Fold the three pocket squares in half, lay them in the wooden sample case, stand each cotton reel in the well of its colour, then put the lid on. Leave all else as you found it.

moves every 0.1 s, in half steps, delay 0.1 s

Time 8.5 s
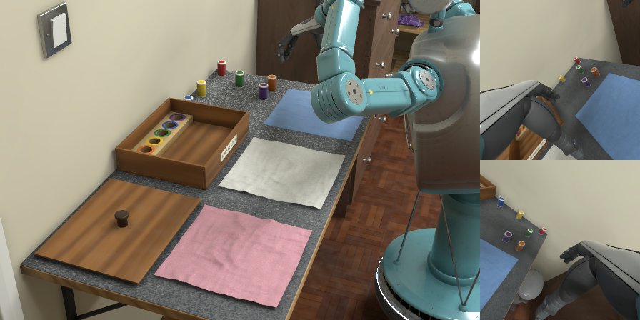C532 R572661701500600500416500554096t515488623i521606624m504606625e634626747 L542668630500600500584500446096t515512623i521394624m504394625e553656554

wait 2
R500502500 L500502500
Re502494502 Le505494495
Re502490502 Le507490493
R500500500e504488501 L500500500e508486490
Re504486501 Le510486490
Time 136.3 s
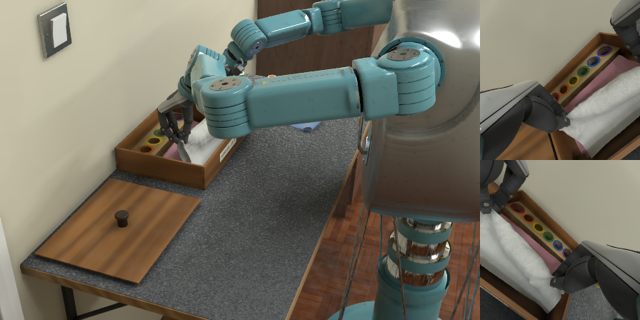C532 R484697616511599495408512537000t514536625i517550625m504551625e561645653 L464695577513599494592486464000t515463625i518450625m505453625e495634499

R484518508497500493500 L481522507498500494500
R483518507497500493500 L482522509500500494500
R483518507498500494500 L481520507498500494500
R483518507498500494500 L483520507498500494500e502502523
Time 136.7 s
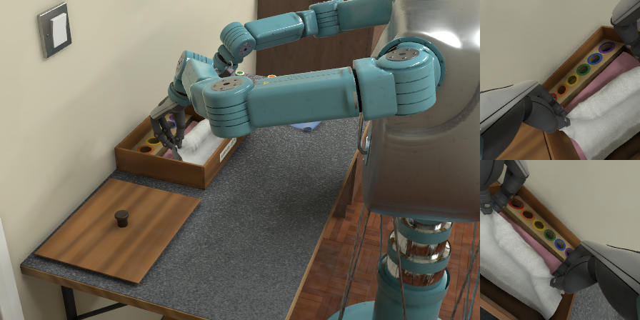C532 R481701618517598493409518536000t514537625i517550625m504551625e558646650 L460700578518598493591481464000t515463625i518450625m505453625e496636503

R485518506498500494500 L487520505499500496500e504502520
R487516505499500496500 L487520505499500496500
R489514504499500496500 L487520505499500496500
R491516504499500496500 L489520504
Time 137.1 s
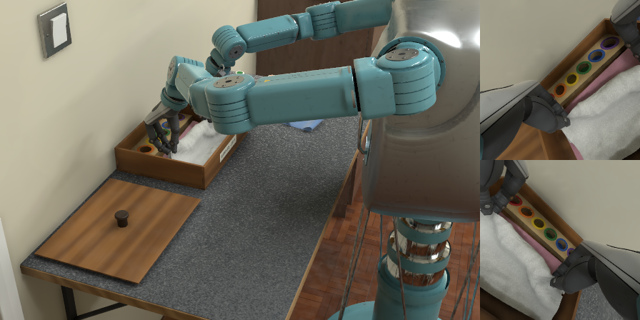C532 R478704619521597492409523536000t514537625i517550625m504551625e556646647 L457704579522597491590477464000t515463625i518450625m505453625e497637508

R489514504499500496500 L489516504499500498500
R491512504 L491514504499500498500
R494506502499500498500 L494508502499500498500
hold
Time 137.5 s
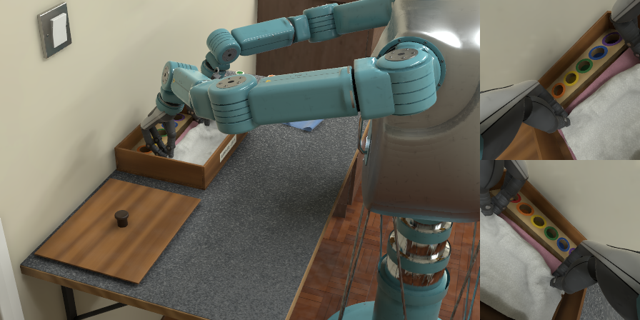C532 R476707620523597491410524536000t514537625i517550625m504551625e555647644 L456707580523597491590475464000t515463625i518450625m505453625e498638511

R500500500
hold
Lt502479492m500504497
R498500501t503513495i503493497m500500498 Lt502486495i502508497m499499499
R496500501t502499498i503506500m500510500 L500498500t501499498i503496499m499489500
R494498502t501490500i503516501m500515501 L500496500t500508499i502488500m499488500
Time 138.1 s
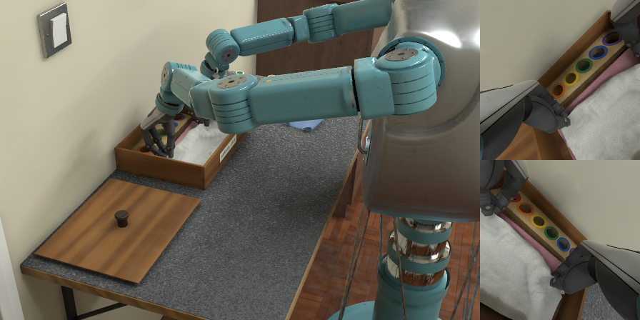C532 R476707620523597491410525536000t515537624i520550626m504553624e554647644 L456707580523597491590475464000t516463625i520449626m504450624e498638511

R494498502t500488500i501519500m500517501 L500496500501500502500t499510500i502484500m500487501
R494498500i501516500m500510501 Lm500490501
R494500500t500495500i501507499m500504500 L498498501501500502500i501494500
R494500502t500499500i500501500 L498496501t500501500i500499500
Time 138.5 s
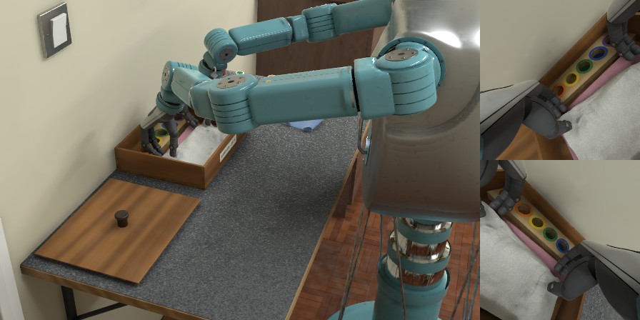C532 R474706620523597491410525536028t515525624i521569625m504568626e554646643 L455706580522597491590476464022t515472624i521434625m504436625e498638510

R494498502
R494498502 L500498500501500502500
L498498501
R496500501 L498496501
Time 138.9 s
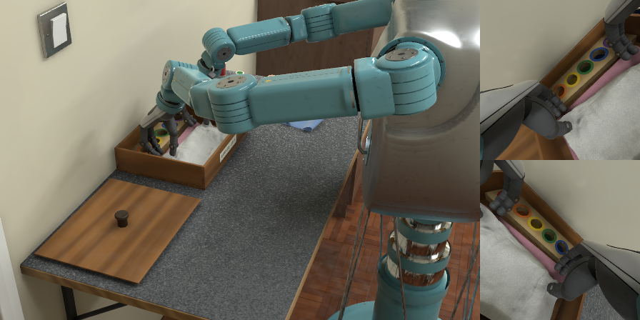C532 R473706620523597491410525536028t515525624i521568626m504568625e553646642 L455706580521597492591478464022t515472624i521434625m504435625e498638510

R494500502
hold
hold
hold
R496484501 L500486500501500502500
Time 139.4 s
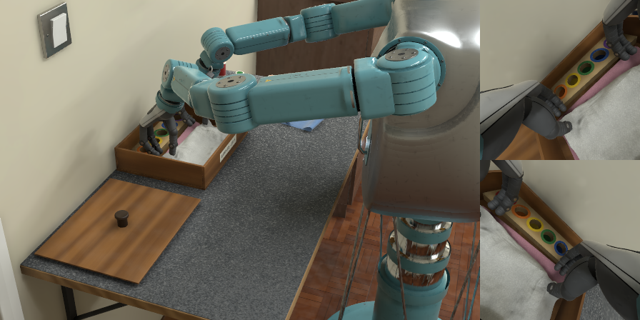C532 R473706621523597491410525536028t515525624i521568626m504568625e553646642 L455705580521597492591478464022t515472624i521434625m504435625e498638510

R493470505501498502500 L498472501501500504500
R494460502501498504500 L498464501501500504500
R499460503502500506500 L500464500501500504500
R510458503503500507500e512482530 L508462499502500506500
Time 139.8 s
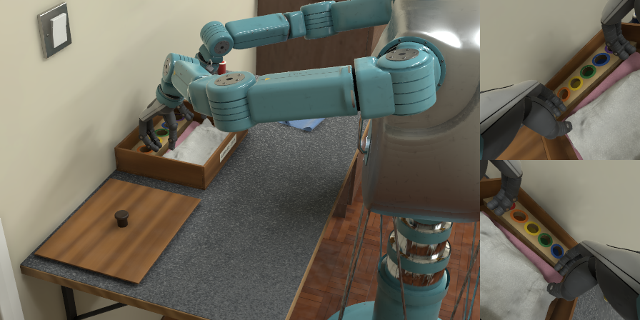C532 R472699621520598492409522535028t515525624i521568626m504568625e553643644 L455698580518598493591480464022t515472624i521434625m504435625e497635508

R522458502504500511500 L519460499504500509500
R537460503505500513500 L532462500504500511500e491478471
R548466503505500513500 L543466500504500511500e492478473
R553476505504500511500 L546476503504500509500
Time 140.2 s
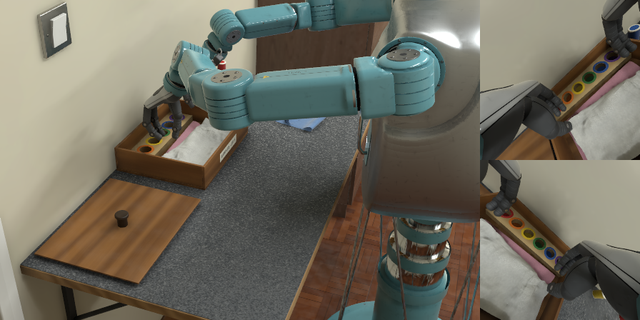C532 R477691622512599495408513536028t515525624i521568626m504568625e559641653 L460691581512599495592488463022t515472624i521434625m504435625e495630502

R554486507503500507500 L546486503503500507500
R555490509503500507500 L548490507503500507500
R556492510503500507500 L549492509503500507500
R557494514502500506500 L550494513502500506500
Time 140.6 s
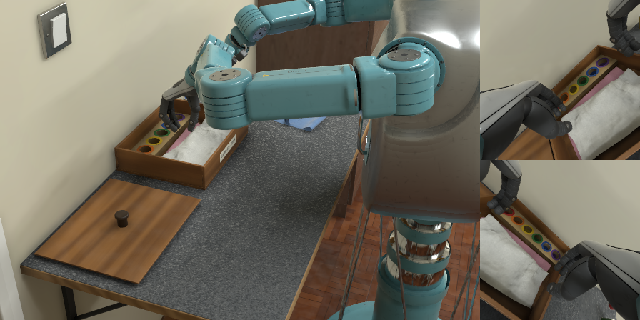C532 R489688624505600498407505536028t515525624i521568626m504568625e569642662 L469688582505600498593495463022t515472624i521434625m504435625e495630500

R558494516501500504500 L551496515501500504500
R558496516501500504500 L551496516501500504500
R557498519501500504500e548490530 L551498516501500504500
R554498518 L550498517501500504500
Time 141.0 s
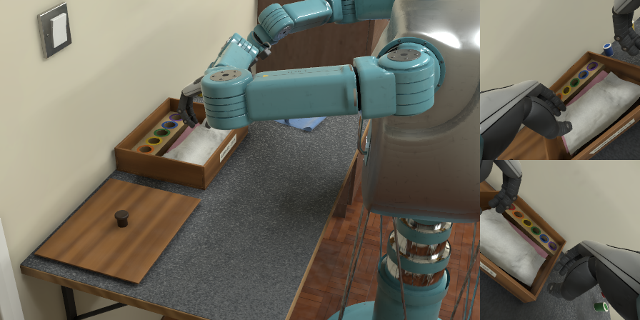C532 R501687627501600500407501536028t515525624i521568626m504568625e579641669 L480687585501600500593499463022t515472624i521434625m504435625e495631503

R551498516 L545500517e503496525
R547500516500500500500 L540500514e502496523
R538500515 L532500511
R523500508 L520500507501500502500
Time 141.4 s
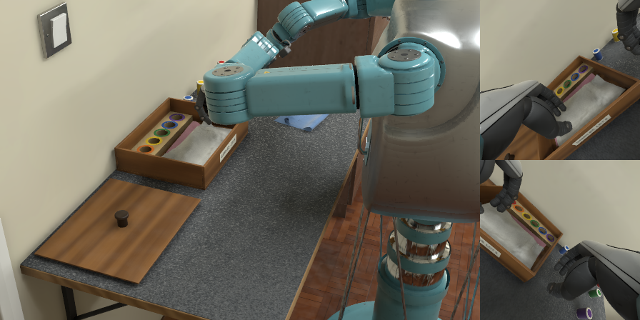C532 R512686631500600500407500536028t515525624i521568626m504568625e588640673 L490687588500600500593500463022t515472624i521434625m504435625e496631508

hold
L500500500
hold
hold
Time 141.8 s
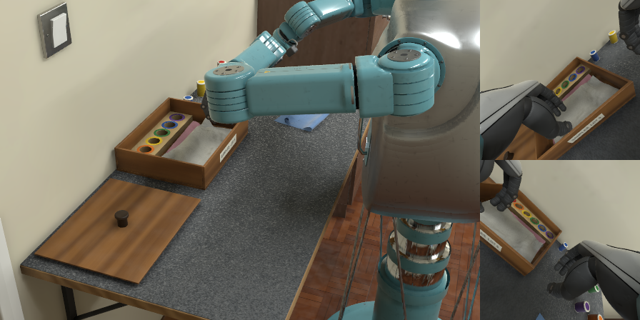C532 R513686631500600500407500536028t515525624i521568626m504568625e589640674 L491687589499600501593501463022t515472624i521434625m504435625e496631508

B498494500
B494484500
B489473500
B486463500
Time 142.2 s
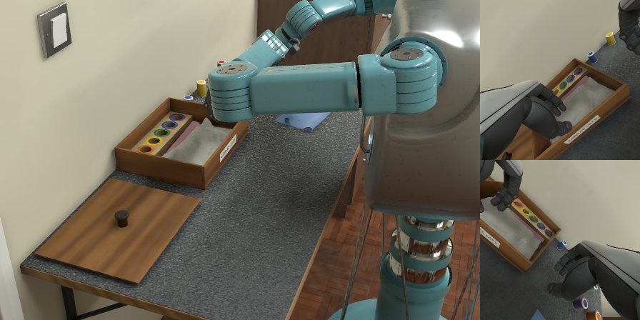C532 R518686636500600500407500536028t515525624i521568626m504568625e594640679 L495687594499600501593501463022t515472624i521434625m504435625e501631513

B483454500
B480447500
B479443499
B478442499
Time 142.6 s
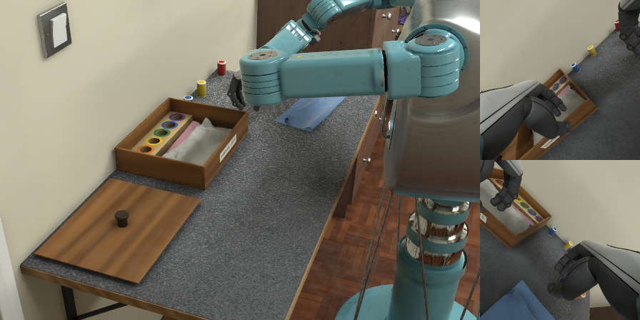C532 R537686657500600500407500536028t515525624i521568626m504568625e610640697 L514687615499600501593501463022t515472624i521434625m504435625e517631531

B478442500
B479444500
B481449500
B484456500
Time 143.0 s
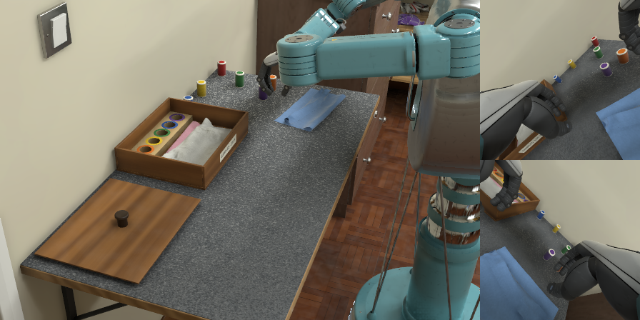C532 R552686675500600500407500536028t515525624i521568626m504568625e628640717 L530687632499600500593501463022t515472624i521434625m504435625e535631551

B487464500
B490474500
B494485500
hold
